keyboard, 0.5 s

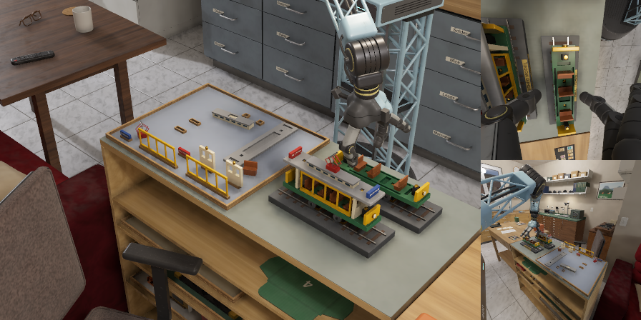R 298 951 1401, 9 99 10, 75 -14 65, 72, tips 0 -49 176, 30 122 159, 0 46 178, -30 123 159. Camera 1957, -1 57 82, 100 2 0

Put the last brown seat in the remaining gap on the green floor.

> a107 r40 w38 k1 e23 j2 x1
